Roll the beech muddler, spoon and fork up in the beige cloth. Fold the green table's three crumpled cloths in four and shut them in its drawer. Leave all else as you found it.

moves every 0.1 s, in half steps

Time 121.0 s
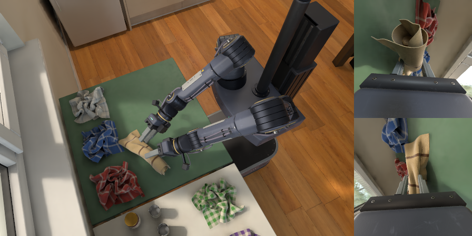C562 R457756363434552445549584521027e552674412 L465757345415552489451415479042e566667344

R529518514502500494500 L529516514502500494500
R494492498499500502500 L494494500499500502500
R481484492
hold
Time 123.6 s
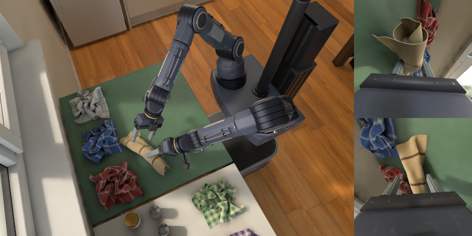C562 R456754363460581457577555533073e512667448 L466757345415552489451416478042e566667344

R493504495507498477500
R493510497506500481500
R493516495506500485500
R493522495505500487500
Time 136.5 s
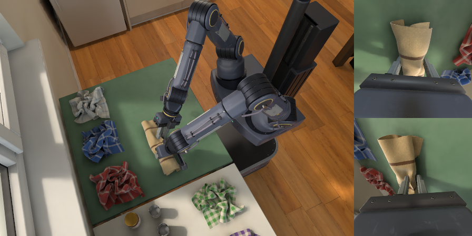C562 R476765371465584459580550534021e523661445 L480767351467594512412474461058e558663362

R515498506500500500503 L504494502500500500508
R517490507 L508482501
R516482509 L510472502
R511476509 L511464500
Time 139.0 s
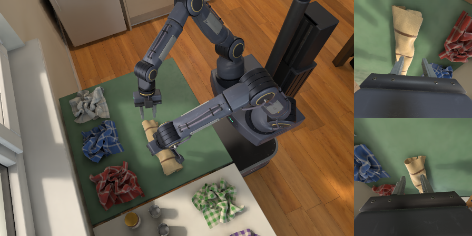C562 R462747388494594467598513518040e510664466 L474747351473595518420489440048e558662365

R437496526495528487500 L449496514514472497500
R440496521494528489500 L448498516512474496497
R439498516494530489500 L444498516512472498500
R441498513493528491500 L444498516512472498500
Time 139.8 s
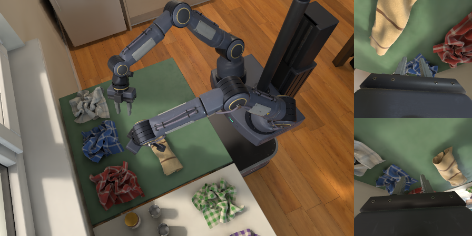C562 R435748393492592461597497475040e499674463 L449748357467592521452503412034e541676369

R439528497494532504504 L439530516503468510500
R440532493493530506500 L440532514501470509500
R447532491494526509500 L447532513499474508500
R461526490495522507500 L459526509499478508500
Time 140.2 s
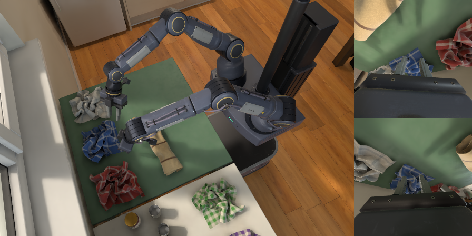C562 R422755391481590460589499455034e495680459 L436756360458590514472501404034e534684374

R475516492498516506500 L474516507500484506500
R485510494498510504500 L485508505500492504500
L495504502499496502500
hold
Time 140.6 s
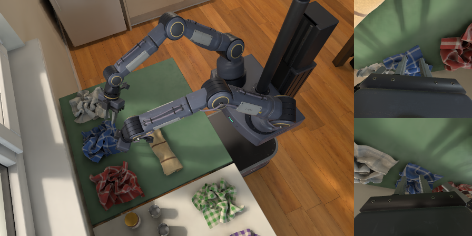C562 R418758390475588460585500448034e494682457 L432758361454588510480501402034e532687377

hold
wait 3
R503498499 L503498499
L503498497
hold
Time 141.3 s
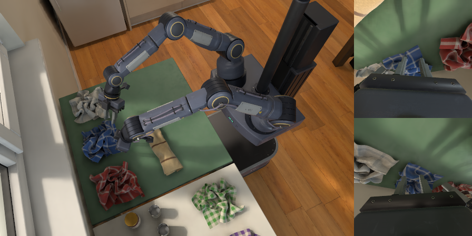C562 R418758390475588460585500448034e494682457 L432758361454588509480500402034e532687377

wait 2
R503500499 L502500501
R501504498 L500504500
R499510497 L496508500
R497514497 L494514500
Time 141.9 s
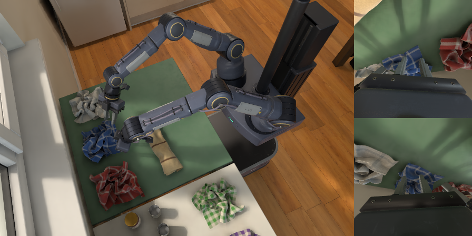C562 R417759389475588460585500448034e493683456 L431759361454588509480500402034e531688376

R498518495 L492518499
R497522492 L490522498499500502500
R497524492 L487522499
R494524493499500502496 L487524499500500500496
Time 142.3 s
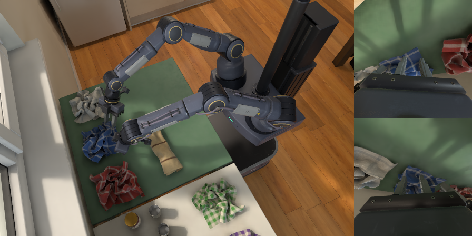C562 R416764388476588460585500448034e491686454 L428764360454588509480500402034e529693376

R495518496 L489518500
R498516495500500500495 L494516500
R499510497 L496510500499500502506
R501506498 L498504499
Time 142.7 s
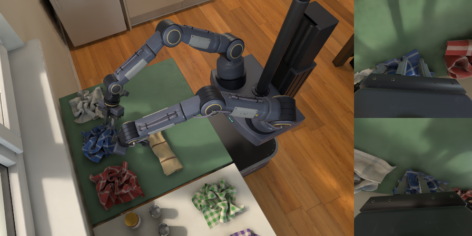C562 R415768387475588460585500448029e490689453 L426768360454589509480500402030e527697375

L500500500
hold
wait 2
R502498501500500500504
hold
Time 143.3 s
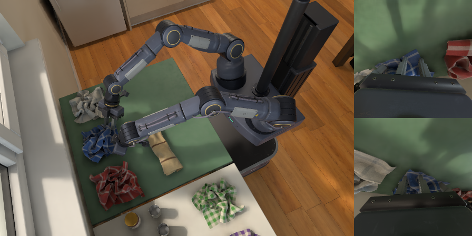C562 R415768387475588460585500448029e490689453 L426768360454588509480500402030e527697375

hold
hold
R503500499500500500496 L503500499
R503502499 L503504499
R502504501 L502506501
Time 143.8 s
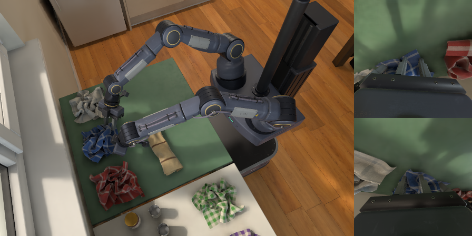C562 R415769387475588460585500448033e490689453 L426769360454588509480500402030e527697375

R502504501 L504506502
L504508502
R502506501500500500496 L502508501501500498495
hold
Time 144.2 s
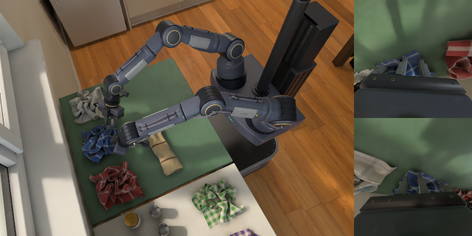C562 R415769387475588460585501448025e490690453 L426769360453588509480500402030e527698375

L504506502500500500500
R503504499 L504506500
R503504499501500498495 L504508500500500500495
L504508500501500498500
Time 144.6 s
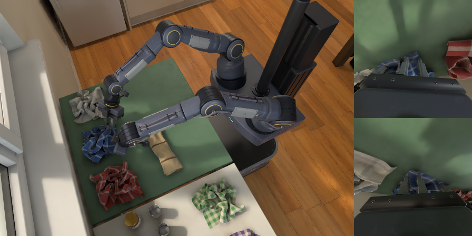C562 R415769387475588460585501448021e490690453 L426769360453588509480500402021e527697375

R504504500500500500496 L504506500501500498496
hold
R504504500501500498495 L503506499499500497495
hold
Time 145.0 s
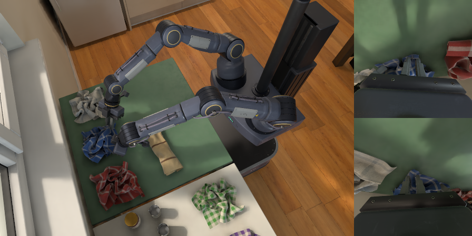C562 R415769387475588460585501448014e490689453 L426769360453588509480500402012e527698375

R502504501500500500495 L504506500500500500496
hold
R502506501501500498496 L504506500501500498497
hold
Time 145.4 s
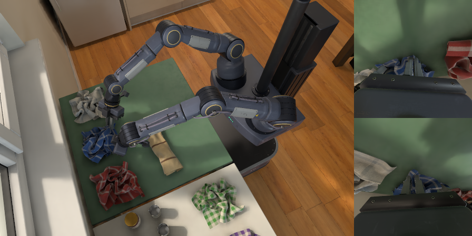C562 R415769387475588460585500448010e490690453 L426769360453588510480500402003e527697375

R504504502500500500495 L503508499
hold
R503506499
hold
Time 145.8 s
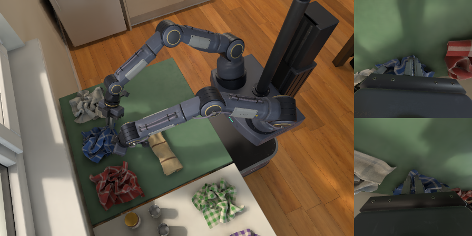C562 R415769387475588460585500448009e490689453 L426769360454588510480500402003e527698375

L503506499
hold
R502504501
L504508500
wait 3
L503506499
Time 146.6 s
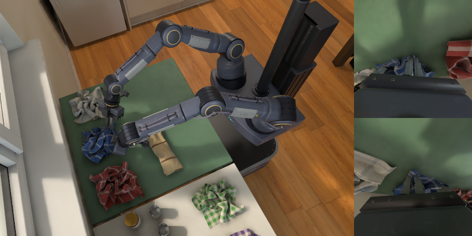C562 R415769387475588460585500448009e490689453 L426769360453588510480500402003e527698375

hold
R503506499
hold
R502504501
L504508500
hold
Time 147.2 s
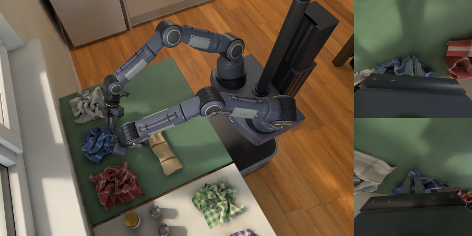C562 R415769387475588460585500448009e490689453 L426769360453588510480500402003e527698375

hold
hold
L503506499
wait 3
L504508500
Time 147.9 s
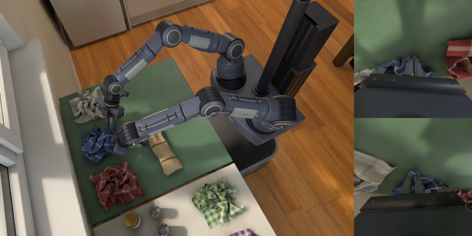C562 R415769387475588460585500448009e490689453 L426769360454588510480500402003e527698375

R503506499
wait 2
R502504501
L503506499
hold
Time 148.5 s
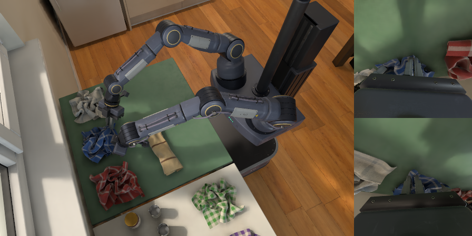C562 R415769387475588460585500448009e490689453 L426769360454588510480500402003e527698375

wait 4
L504508500
hold
hold
R503506499
L503506499
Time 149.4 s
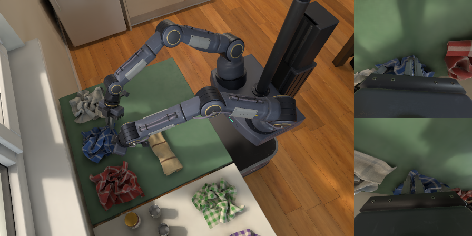C562 R415769387475588460585500448009e490689453 L426769360453588510480500402003e527698375

hold
R502504501
hold
L504508500
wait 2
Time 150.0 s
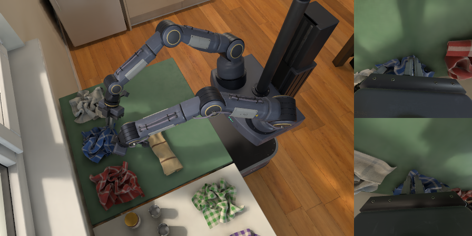C562 R415769387475588460585500448009e490689453 L426769360453588510480500402003e527698375

L503506499
hold
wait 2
R503506499 L504508500
hold
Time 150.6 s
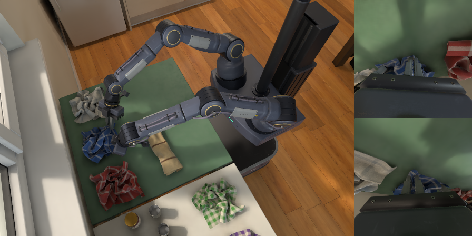C562 R415769387475588460585500448009e490689453 L426769360454588510480500402003e527698375

hold
R502504501
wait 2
R503502499 L504504500
R503498499 L504500500
R504490502501500498500 L505492498
R504480502 L507480499
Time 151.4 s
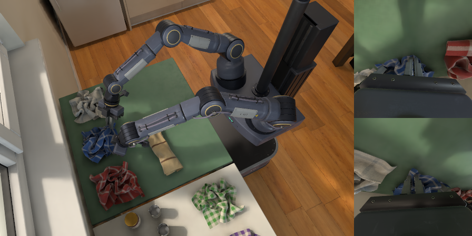C562 R415768387475588460585500448008e490689453 L426768360454588510480500402003e527697375

R506468502 L509468499
R506460502 L512458503
R507452505 L514452503
R508448507 L514448502
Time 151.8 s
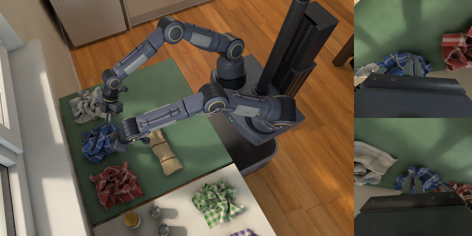C562 R416760388476588460585500448008e492686455 L428760360454588510480500402003e529692375

R511442511 L516442502
R514438514497498501500 L517436505499500502500
R516430519 L520432508500500504500
R517430522497500503500 L524432510
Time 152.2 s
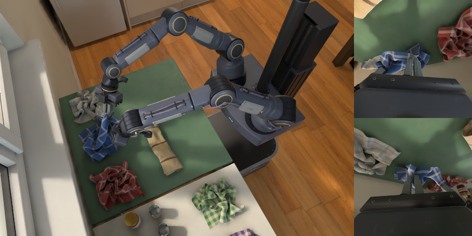C562 R418745391475588459586500448008e496679459 L432745362452587510480500402003e534684376

R519430523 L524430510501500503500
R519432527 L525432508
R520436530 L524436514
R518434535 L523434522e522474520
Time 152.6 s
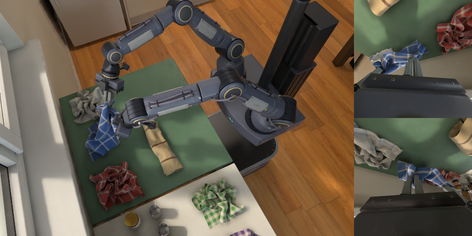C562 R421733397474587458585500448008e502671465 L436733364451587510480500402003e540676378

R518436542 L523436533e521476524
R518436551 L522436541e521478524
R519440555 L522440548e519482523
R518440557 L519440553e518484525
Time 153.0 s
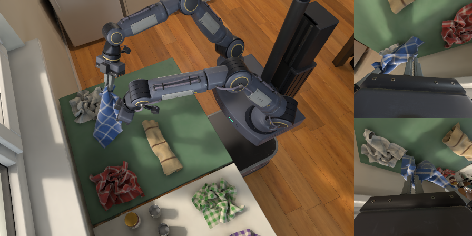C562 R425718409474587458585500448008e507665472 L440718374451587510480500402003e545670383

R518446557 L519448553e516488524
R518452557 L520454551
R518456557 L520458551
R518460557 L520462551
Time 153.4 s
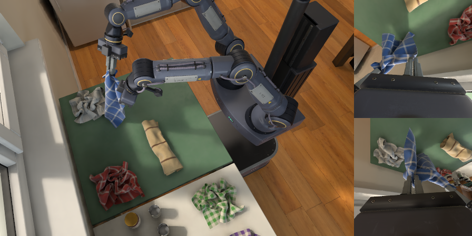C562 R428708421474587458585500448008e513661479 L444708385452587510480500402003e549667389

R517466559 L519466553
R517468559503500499500 L519466555499500497500
R517470559 L518470557
R516474556503500499500 L516476556499500497500
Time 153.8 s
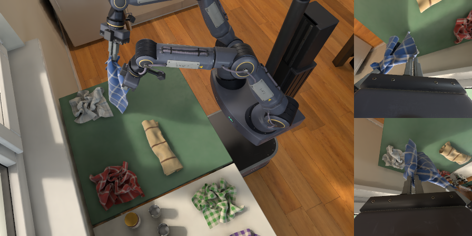C562 R430702433475587458585500448008e518659485 L446702396453588509480500402003e551666394

R515480549503500499500 L515482549
R511484541503500499500 L514484540501500498500
R508490527 L509490525501500498500
R507494516501500498500 L507494516
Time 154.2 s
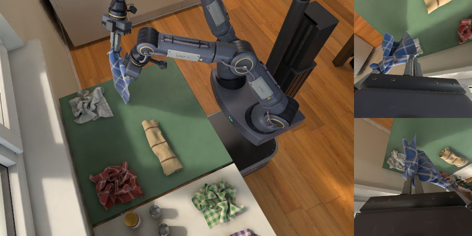C562 R432699442475588460585500448008e521658488 L448699405454588509481500402003e552666398

L505498509
R504498502 L504498502
hold
hold
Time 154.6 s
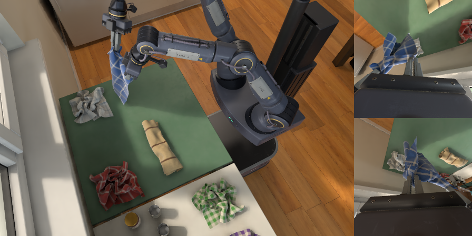C562 R432699443476588460585499448008e521658488 L449699406454588509480500402003e552666398

hold
hold
hold
hold
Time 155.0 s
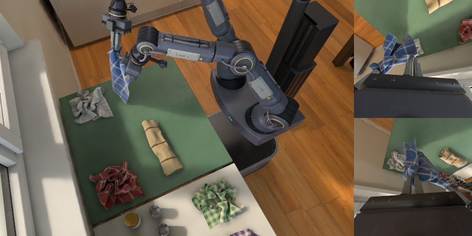C562 R432699443476588460585499448008e521658488 L449699406454588509480500402003e552666398

hold
hold
hold
hold
